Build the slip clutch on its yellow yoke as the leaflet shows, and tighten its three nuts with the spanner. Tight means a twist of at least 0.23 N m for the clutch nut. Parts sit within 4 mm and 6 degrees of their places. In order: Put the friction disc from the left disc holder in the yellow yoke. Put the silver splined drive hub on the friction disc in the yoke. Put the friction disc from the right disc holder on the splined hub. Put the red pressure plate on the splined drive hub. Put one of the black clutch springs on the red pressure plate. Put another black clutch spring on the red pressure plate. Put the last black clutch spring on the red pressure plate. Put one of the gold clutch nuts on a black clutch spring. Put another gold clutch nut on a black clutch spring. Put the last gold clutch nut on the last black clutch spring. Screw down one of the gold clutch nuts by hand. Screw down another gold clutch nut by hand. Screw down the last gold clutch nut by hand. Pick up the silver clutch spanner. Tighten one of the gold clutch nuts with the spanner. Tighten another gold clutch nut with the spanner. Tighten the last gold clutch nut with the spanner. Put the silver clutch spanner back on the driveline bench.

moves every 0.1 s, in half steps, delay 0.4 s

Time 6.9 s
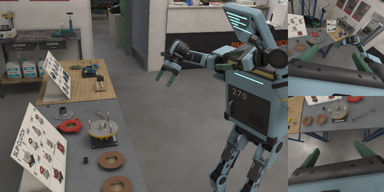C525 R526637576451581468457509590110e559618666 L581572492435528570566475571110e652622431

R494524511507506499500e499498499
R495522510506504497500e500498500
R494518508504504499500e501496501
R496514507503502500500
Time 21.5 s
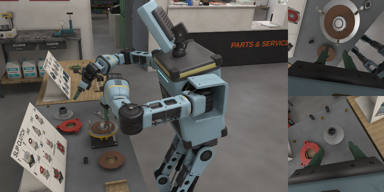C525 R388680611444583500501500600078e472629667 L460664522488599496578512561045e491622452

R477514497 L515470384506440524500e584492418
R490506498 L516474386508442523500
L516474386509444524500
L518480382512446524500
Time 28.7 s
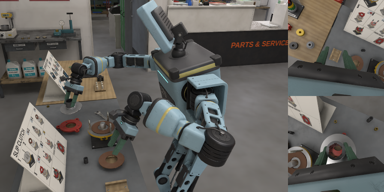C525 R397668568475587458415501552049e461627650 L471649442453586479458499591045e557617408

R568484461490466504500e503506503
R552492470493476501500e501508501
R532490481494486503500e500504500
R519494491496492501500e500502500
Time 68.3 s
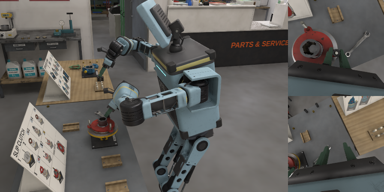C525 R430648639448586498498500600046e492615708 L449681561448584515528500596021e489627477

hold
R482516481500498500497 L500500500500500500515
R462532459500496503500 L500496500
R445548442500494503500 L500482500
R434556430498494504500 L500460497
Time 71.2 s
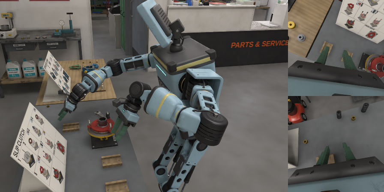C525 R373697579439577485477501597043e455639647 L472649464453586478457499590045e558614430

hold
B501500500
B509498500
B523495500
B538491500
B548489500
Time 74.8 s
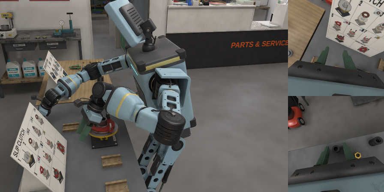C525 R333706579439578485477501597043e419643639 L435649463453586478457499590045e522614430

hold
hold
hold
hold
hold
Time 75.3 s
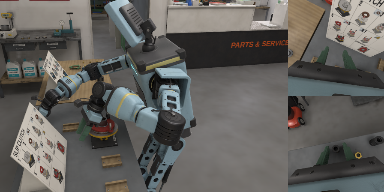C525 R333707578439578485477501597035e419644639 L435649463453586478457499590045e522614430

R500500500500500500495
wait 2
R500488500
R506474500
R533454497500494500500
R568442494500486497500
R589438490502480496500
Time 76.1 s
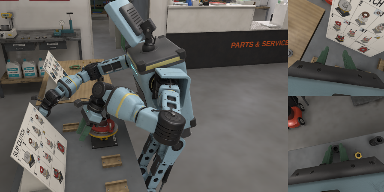C525 R333707578439578485477501597020e419643640 L435649463453586478457499590045e522614430

R598442484502478496500e502466561
R605446478502476496500
R607452476502476496500
R610456473502474496500
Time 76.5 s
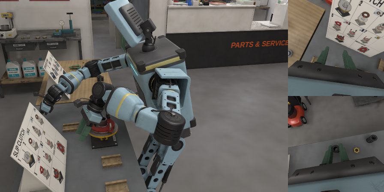C525 R342696577440578481470501596020e419638651 L435649463453586478457499590045e522614430

R611458472501472499500
R611462469501472499500e502480517
R611464466500472497500e500480508
R611466464499472499500e497486500
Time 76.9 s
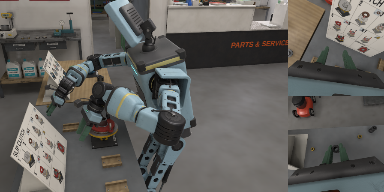C525 R365685572446579472454500589020e420633661 L435649463453586479457499590045e522615430

R613470462500472500500e495492491
R612472458499472501500e492492480
R612472455499474501500e490492469
R609480452497476500500e487498454
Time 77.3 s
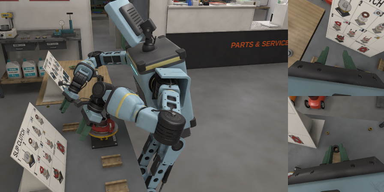C525 R388676566453580461437500578020e421629664 L435649463453586478457499590045e522614430

R606482449497478500500e486500442
R591488450499482501500
R565492455499486501500
R539500469499490501500
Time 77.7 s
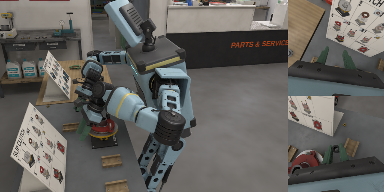C525 R412670556460579452423500564020e418628657 L435649463453586478457499590045e522614430

R520500481
R510500490
hold
hold
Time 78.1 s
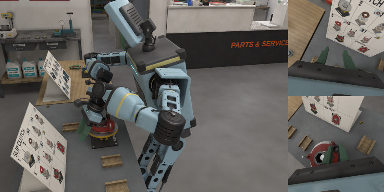C525 R430668546466578447416500554020e416629645 L435649463453586478457499590045e522614430

hold
hold
hold
R496500493
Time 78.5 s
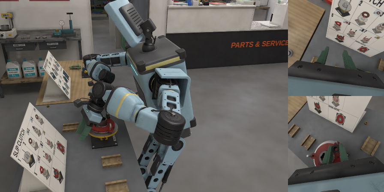C525 R431668544466577446415500553020e416630643 L435649463453586478457499590045e522614430

R491500484
R484502477
R481504474
R484506477
R489508483
R495510491
R497512497e500500500
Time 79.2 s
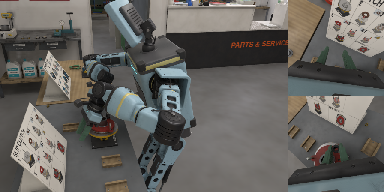C525 R429668541466577446415500553020e416630641 L435649463453586478457499590045e522614430

R500514500
R500518500
R500526500
R500532500
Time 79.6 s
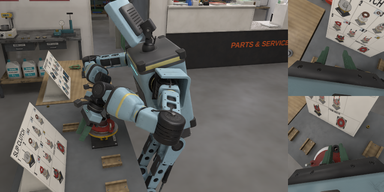C525 R427670538467577446415500553020e416631639 L435649463453586478457499590045e522614430

R500536500
R501534501
R501524501
R500514500
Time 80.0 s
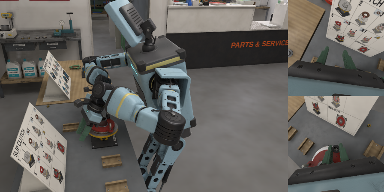C525 R427675537466577446415500553020e417634639 L435649463453586478457499590045e522614430

hold
hold
R500502500
hold
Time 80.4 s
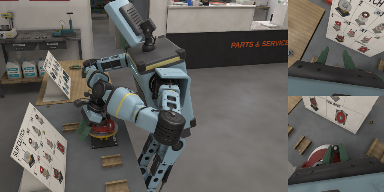C525 R427682538466577446415500553020e417638639 L435649463453586478457499590045e522614430

R500502500500500500516
hold
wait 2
R500488500
R500470500
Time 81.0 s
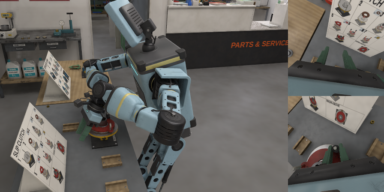C525 R427682538466577446415500553030e418638639 L435649463453586478457499590045e522614430

R492446515501504499500e493458510
R482420542503514497500e491440531
R461416567503520494506e496440554
R438440580504524493500e504456574
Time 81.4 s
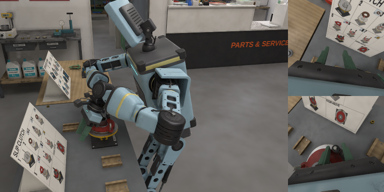C525 R427680538466577446415500553036e417636639 L435649463453586478457499590045e522614430

R417464587506526495500e512472582
R406482586504528496500e517482580
R403502583504530496500e518494571
R399514579504532496500e520500559
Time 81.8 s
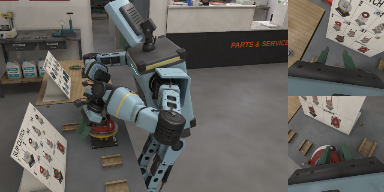C525 R421665548463579451421501562042e416625650 L435649463453586478457499590045e522615430

R396520576503532497500e518504549
R396528573501534499500
R397538572503534497500
R395538566503532500500
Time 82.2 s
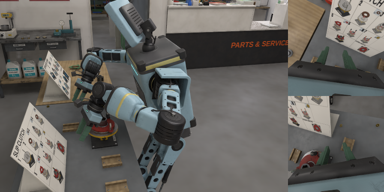C525 R401662567457582462436502577042e421623665 L435649463453586478457499590045e522614430

R396544562501532501500
R398550561501532501500
R396554556501532504500e496516487
R397558551501532504500
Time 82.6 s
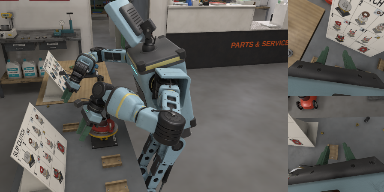C525 R381668581451583474455502589042e423625671 L435649463453586478457499590045e522615430

R400560545500528506500
R398564544500526506500
R410560538500522506500
R430550525501518504500
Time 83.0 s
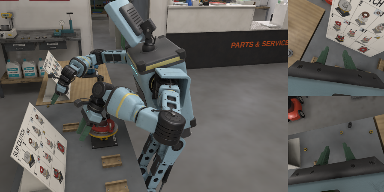C525 R356680596445583488480501598042e423630669 L435649463453586478457499590045e522615430

R453536514500512503500
R473522506500506503500
R486510502
hold
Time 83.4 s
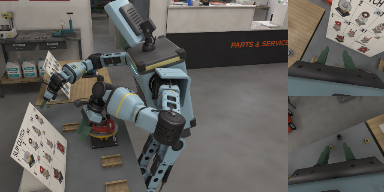C525 R338692604443582498497500600042e421635662 L435649463453586478457499590045e522615430

hold
hold
hold
hold
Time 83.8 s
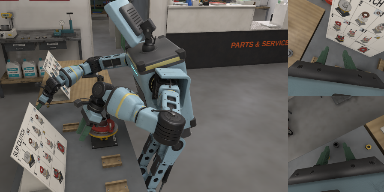C525 R330697607441581501503500600042e420638656 L435649463453586478457499590045e522615430

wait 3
R490512501
R482526501
R480536499
R482534498
R489526500
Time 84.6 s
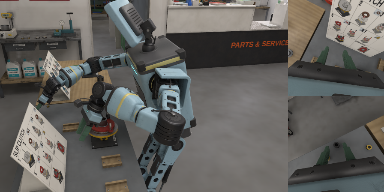C525 R330697607441581501503500600042e420638656 L435649463453586478457499590045e522615430

R497518500
R500510500
R500506500
hold
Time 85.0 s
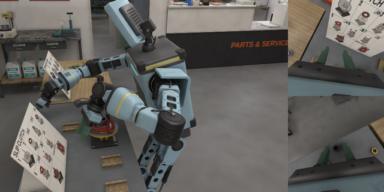C525 R326705607441581501503500600042e419642649 L435649463453586478457499590045e522615430

hold
hold
R499500501500502500474
hold
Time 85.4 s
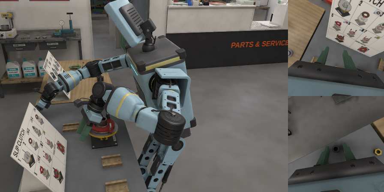C525 R326707607441581501503500600042e420642648 L435649463453586478457499590045e522615430

R500500500
hold
hold
hold
R500500500500500500496
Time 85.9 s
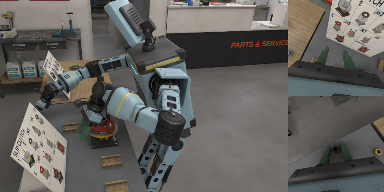C525 R326707607441581502503500600020e420642648 L435649463453586478457499590045e522615430

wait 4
R500488500
R506472497500498500500
R532446484502486496500
R560430468505474490500e500456552
R580428457507468487500
R592438452506466486500
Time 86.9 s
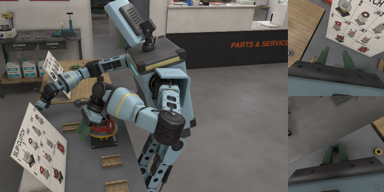C525 R326705607441581502503500600020e419641650 L435649463453586478457499590045e522615430

R599450448506462486500
R599454448505458487500
R602458445505456487500
R605462442503456489500
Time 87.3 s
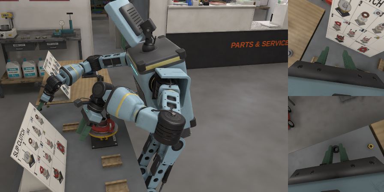C525 R339691599447584494484497599020e420633660 L435649463453586478457499590045e522614430

R609468441503454489500
R609470441500452489500e498482504
R609472441499450490500e497484500
R609474441497450491500e497490494
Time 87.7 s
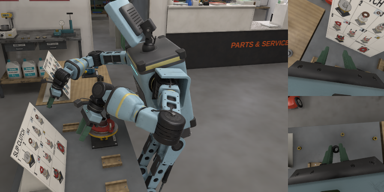C525 R361681588457589482455496589020e421628666 L435649463453586478457499590045e522614430

R609478441496450496500e496494490
R611480440493450496500
R611484442493452496500
R611482442492452497500
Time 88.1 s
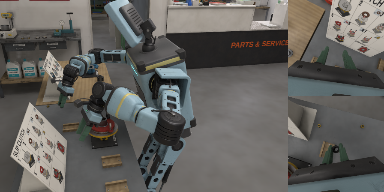C525 R381675577470591472430499571020e421626666 L435649463453586478457499590045e522615430

R611486442490454498500
R609488441489454500500
R608490442489456502500e490506457
R609492444487460504500e492508450
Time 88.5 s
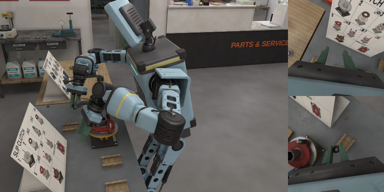C525 R404671564484590460409503541020e420625663 L435649463453586478457499590045e522615430

R609496444486464502500e492514445
R608500445487466501500
R588502456489472502500
R569502465491480503500
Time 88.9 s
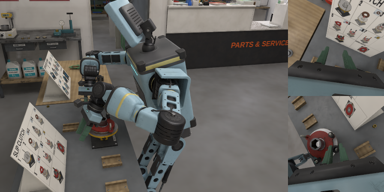C525 R431668550501586449400503504020e417627652 L435649463453586478457499590045e522614430

R542504480494488500500
R523502489497494500500
R509500495
hold
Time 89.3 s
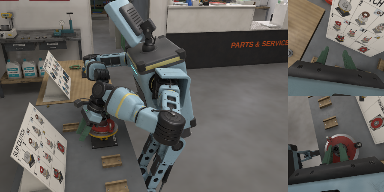C525 R452668539511582443402500481020e416631640 L435649463453586478457499590045e522614430

hold
hold
hold
hold
